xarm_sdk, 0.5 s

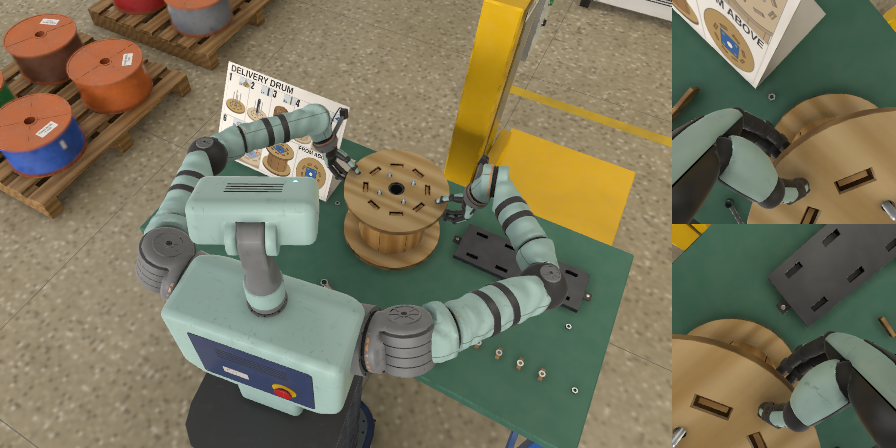R 532 -224 185, 11 86 -50, -6 -50 -86, 27, tips 13 20 104, 18 59 105, 3 59 105. L 563 29 184, -11 -86 -50, -7 -49 87, 26, tips 13 -20 104, 18 -59 105, 3 -59 105. Base. Camera -332 -259 1289, 54 21 -82, 34 -94 -1
right.set_servo_cartesian([531.7, -224.2, 184.6, -120.2, -0.1, -7.4])
right.set_gripper_position(281)
right.move_thumb(12.8, 19.8, 104.2)
right.move_index(17.9, 58.6, 105.1)
right.move_middle(3.3, 59.3, 105.0)
left.set_servo_cartesian([562.5, 29.5, 184.3, 120.0, -0.5, -7.4])
left.set_gripper_position(278)
left.move_thumb(12.6, -20.0, 104.0)
left.move_index(17.8, -58.8, 105.1)
left.move_middle(3.3, -59.1, 105.1)
base.move(0.0, 0.0, 0.0)

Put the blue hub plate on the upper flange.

right.set_servo_cartesian([524.4, -258.4, 202.5, -121.8, -0.2, -7.5])
right.set_gripper_position(286)
right.move_thumb(12.8, 19.3, 104.2)
right.move_index(17.9, 58.7, 105.1)
right.move_middle(3.1, 59.5, 105.0)
left.set_servo_cartesian([563.1, 66.3, 207.4, 120.0, -0.5, -7.4])
left.set_gripper_position(280)
left.move_thumb(12.7, -19.9, 104.0)
left.move_index(17.8, -58.9, 105.1)
left.move_middle(3.4, -58.8, 105.1)
base.move(0.0, -0.1, 0.0)
